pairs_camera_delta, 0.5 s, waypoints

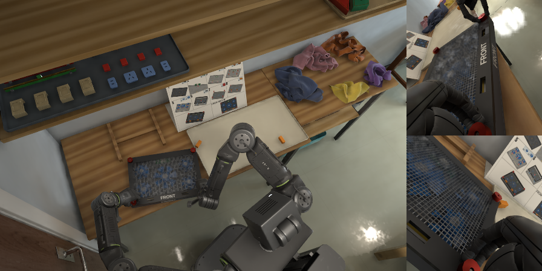R -14 255 1352, -4 47 88, -17 -87 45, 17, tips 11 24 104, 21 52 105, 5 55 105, -9 36 47, -18 35 42. L -315 302 1314, -5 47 88, -77 54 -33, 18, tips 13 -24 104, 20 -54 105, 6 -55 105, -8 -36 47, -18 -35 43. Base. Camera 1362, 4 -47 -88

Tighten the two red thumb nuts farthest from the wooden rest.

R: position x=+2 y=-1 z=+1 rotation rx=+0.7 ry=-9.0 rz=-17.1 grip=+2 thumb thumb_x=+2 thumb_y=+0 thumb_z=+0 index index_x=-1 index_y=+3 index_z=+0 middle middle_x=+0 middle_y=-1 middle_z=+0 ring ring_x=+0 ring_y=-2 ring_z=+8 little little_x=+1 little_y=-2 little_z=+7 | L: position x=-1 y=-1 z=-1 rotation rx=-0.1 ry=+0.0 rz=-0.1 grip=-15 thumb thumb_x=+1 thumb_y=-14 thumb_z=-4 index index_x=-1 index_y=+4 index_z=-1 middle middle_x=+0 middle_y=+10 middle_z=-4 ring ring_x=+0 ring_y=+0 ring_z=+0 little little_x=+0 little_y=+0 little_z=+0
